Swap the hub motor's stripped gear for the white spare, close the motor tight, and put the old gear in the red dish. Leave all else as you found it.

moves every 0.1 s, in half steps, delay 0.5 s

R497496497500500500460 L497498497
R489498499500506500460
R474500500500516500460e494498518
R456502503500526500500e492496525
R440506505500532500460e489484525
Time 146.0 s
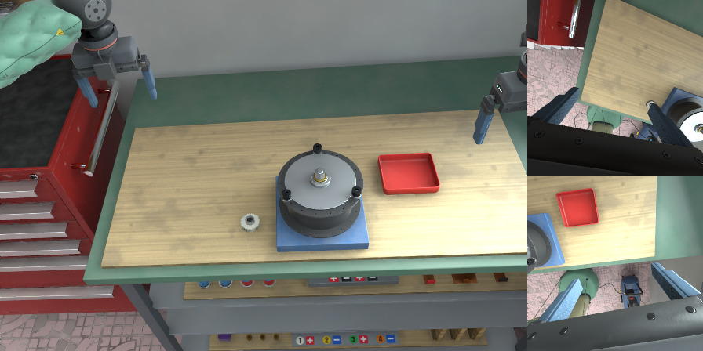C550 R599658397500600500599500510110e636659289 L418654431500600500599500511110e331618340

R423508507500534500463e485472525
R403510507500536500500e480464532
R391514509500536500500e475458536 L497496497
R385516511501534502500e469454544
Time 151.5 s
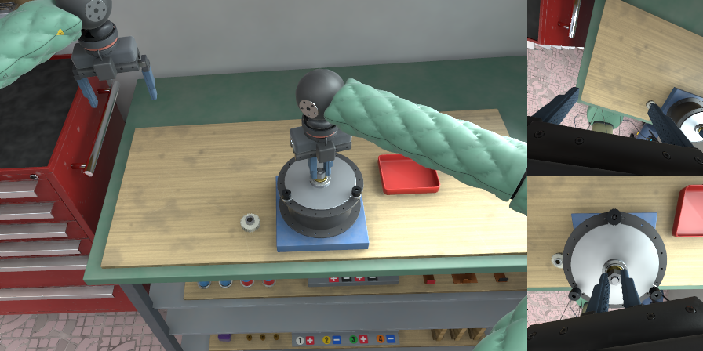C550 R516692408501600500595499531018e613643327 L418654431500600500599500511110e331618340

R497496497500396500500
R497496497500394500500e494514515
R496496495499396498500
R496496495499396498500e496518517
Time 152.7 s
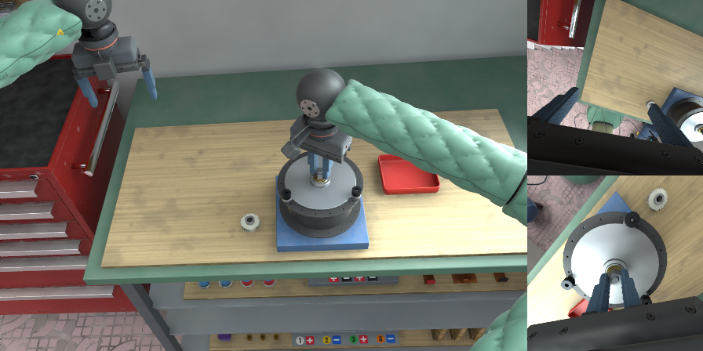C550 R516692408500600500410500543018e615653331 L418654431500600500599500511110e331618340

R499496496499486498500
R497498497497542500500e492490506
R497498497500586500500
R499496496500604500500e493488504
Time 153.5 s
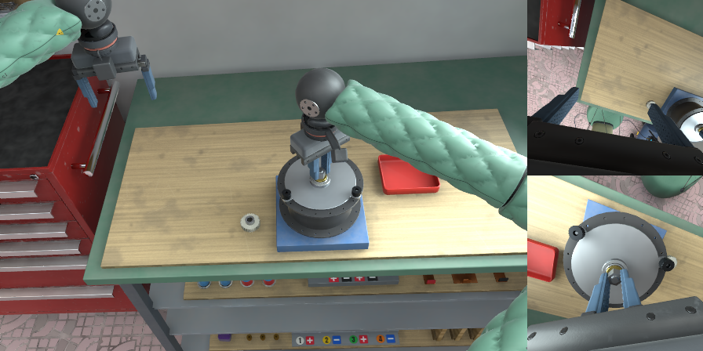C550 R516692408500600500416501446018e615657332 L418654431500600500599500511110e331618340

R497496497502604499500
R497494497500608500500e493484504
R499498498500606500500
R499496498500604500500e491486505
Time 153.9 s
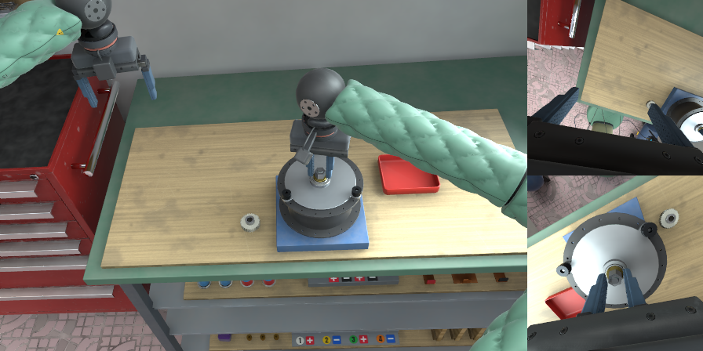C550 R516692408500600500405500531026e615654331 L418654431500600500599500511110e331618340

R499498498500604500500
R497496497502604499500e490484503
R497496497502604499500
R497494497500606500500e491482502
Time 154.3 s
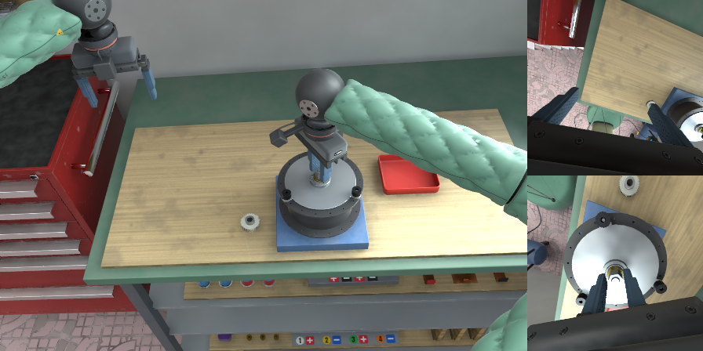C550 R516692408500600500447500585026e614651330 L418654431500600500599500511110e331618340

R499496498500606500500
R497496497500604500500e490482503
R497496497501606502500
R499496498502606499500e491482502
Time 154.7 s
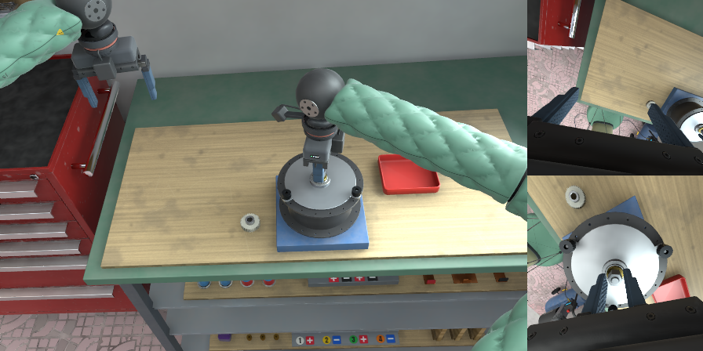C550 R516692408501600500534500594026e614647329 L418654431500600500599500511110e331618340

R500498497502606499500
R497496497500604500500e488480502
R497496497500606500500
R497494497502604499500e486476501
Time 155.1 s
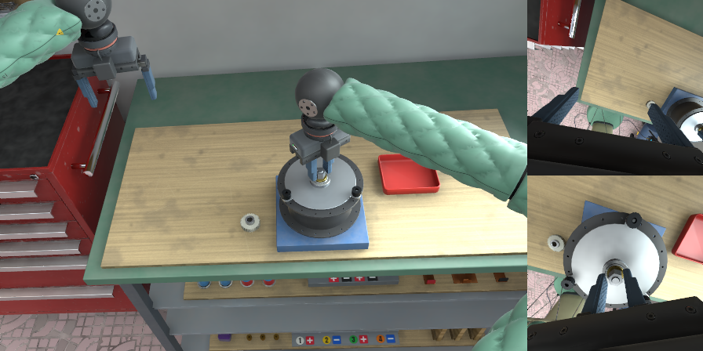C550 R516692408501600500591500541026e613643327 L418654431500600500599500511110e331618340

R499498498502606499500
R499496498501606502500e486476501
R499496498501596502474
R499496496500562500500
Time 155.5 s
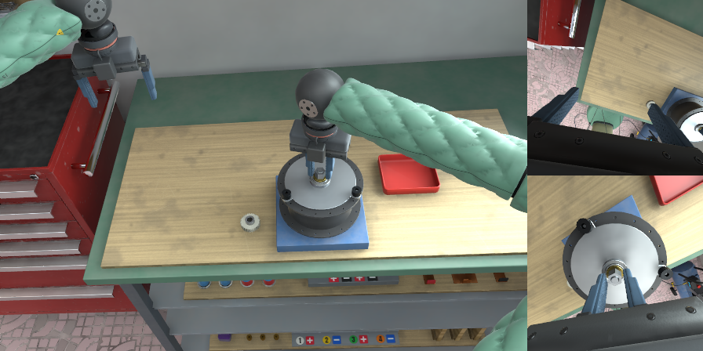C550 R516692408501600500596499471026e612639326 L418654431500600500599500511110e331618340

Re496510514
R497496497502504499500
R497496497
hold
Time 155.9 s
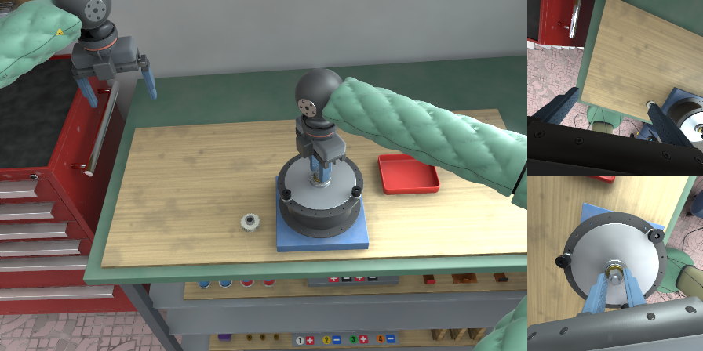C550 R516692408500600500537500407026e610634324 L418654431500600500599500511110e331618340

hold
hold
hold
R497496497500454500500
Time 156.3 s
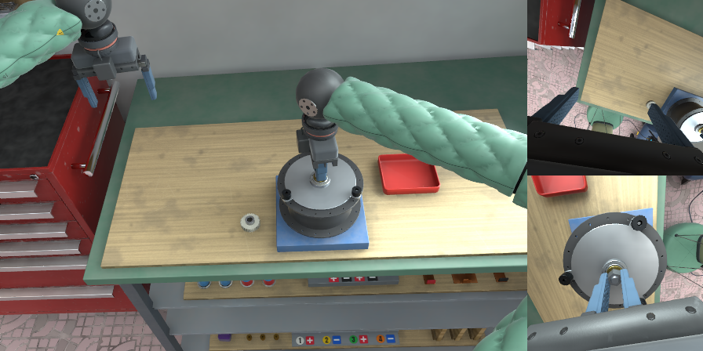C550 R516692408500600500510500400018e610633323 L418654431500600500599500511110e331618340

R497496497500410500500
R497496497500394500500e501526520
R497496497498394501500
R497496497500392500500e498522520
R497496497500396500500
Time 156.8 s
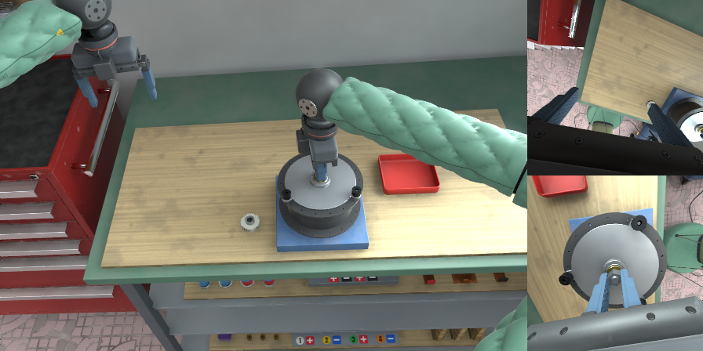C550 R516692408501600500510500400018e610633324 L418654431500600500599500511110e331618340

R497496497499394498500e497520518
R497496497499394498500
R497496497497394500500e497518518
R497496497497394500500
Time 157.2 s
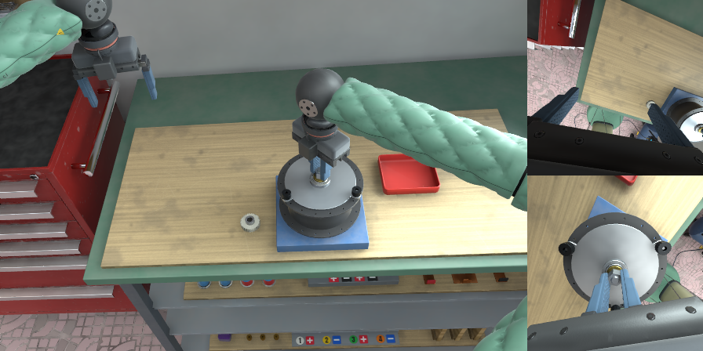C550 R516692408500600500574500433018e612639326 L418654431500600500599500511110e331618340

R497496497500394500500e496518517
R497496497500396500500
R497496497500394500500e494518518
R497496497500394500500
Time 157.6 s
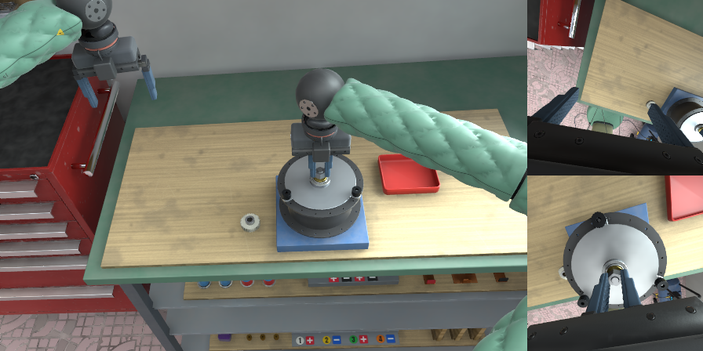C550 R516692408501600501600499507018e613643327 L418654431500600500599500511110e331618340

R497496497500392500500e496518517
R497496497500394500500
R497496497500396500500e494514515
R497496497500396500500
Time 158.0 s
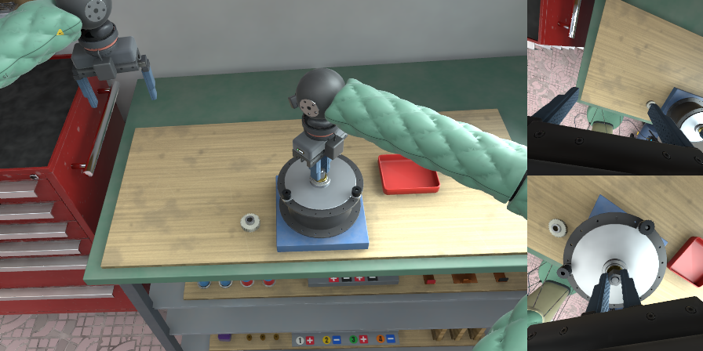C550 R516692408500600500564500577018e614647329 L418654431500600500599500511110e331618340

R497496497500394500500e494514515
R497496497499394498500
R497496497500396500500e494516515
R497496497500394500500
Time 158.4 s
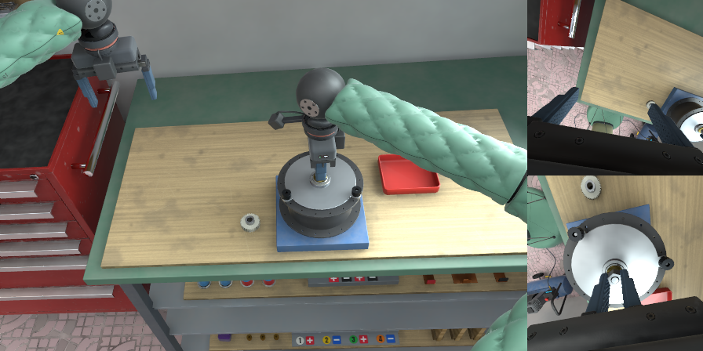C550 R516692408500600500488500599018e614651330 L418654431500600500599500511110e331618340

R497496497500394500500e495512512
R497496497499394498500
R497496497499394498500
R497496497497402500510e496514514
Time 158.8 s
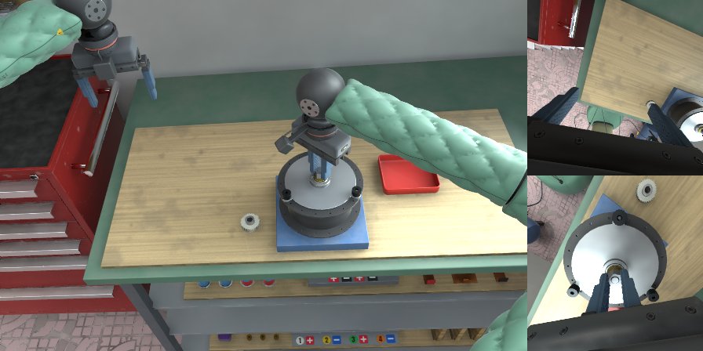C550 R516692408501600500421500561018e615654331 L418654431500600500599500511110e331618340

R497496497498438501508
R497496497500488500500
R497496497500542500500
R497496497500584500500e494492505
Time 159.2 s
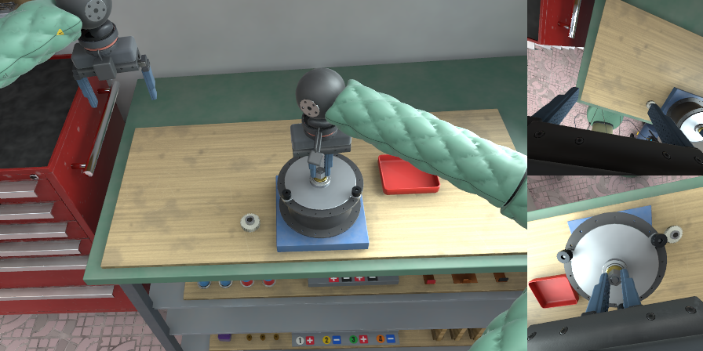C550 R516692408501600501401501485018e615656332 L418654431500600500599500511110e331618340

R499498498500602500500
R499496498500608500500e493488504
R500496497500608500500
R499496496502606499500e493486504
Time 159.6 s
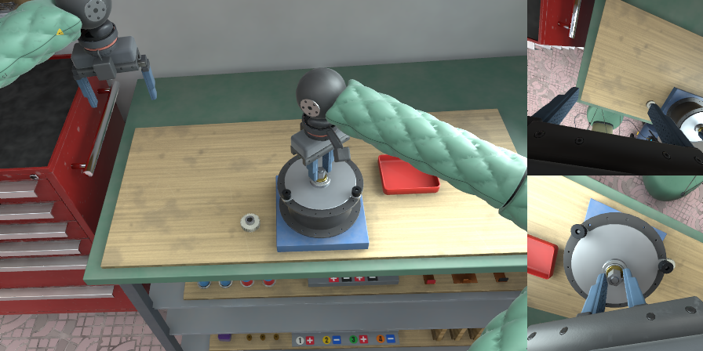C550 R516691408500600500418500443026e615658333 L418654431500600500599500511110e331618340

R497498497502604499500
R497496497500604500500e491486505
R499496498500604500500
R499496498500608500500e491486505
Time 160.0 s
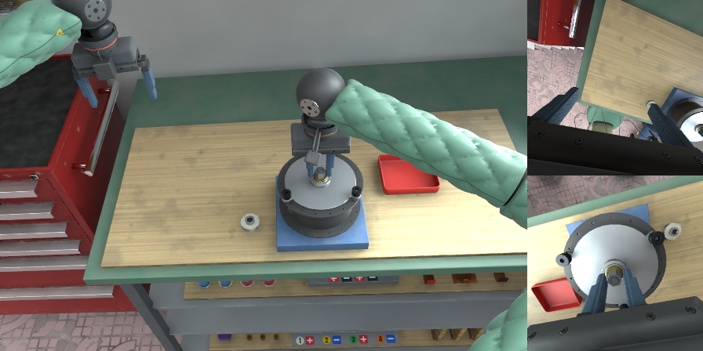C550 R516692408500600500401500511026e615656332 L418654431500600500599500511110e331618340

R499496498500606500500
R497496497500606500500e491482502
R497496497502606499500
R497496497502604499500e491486505
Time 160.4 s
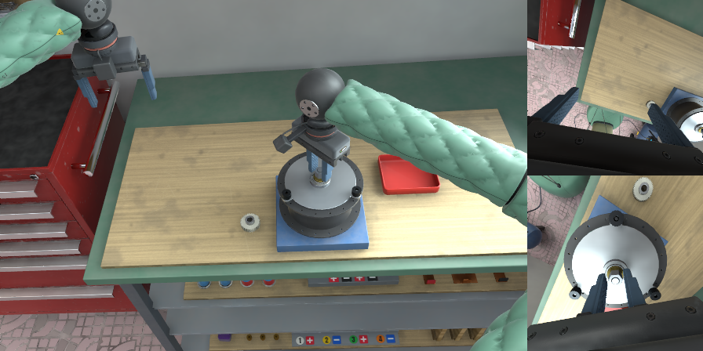C550 R516692407500600500438500579026e615653331 L418654431500600500599500511110e331618340

R499498498500608500500
R499496498500606500500e490484503
R497496497500606500500
R497494497502606499500e491482502
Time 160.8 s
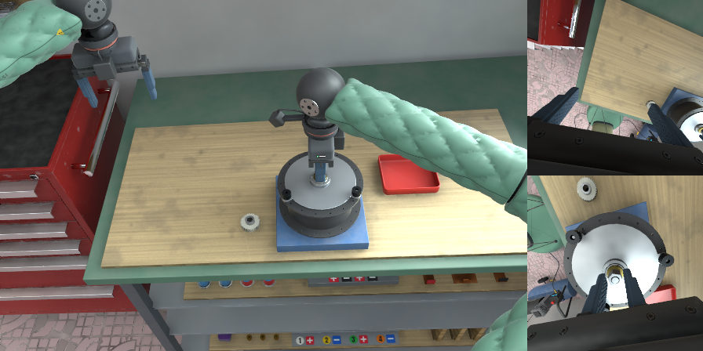C550 R516692408500600500505500600026e614649329 L418654431500600500599500511110e331618340

R499498498502606499500
R497496497501606502500e491482502
R497498497501604502500
R500494497500606500500e487476500
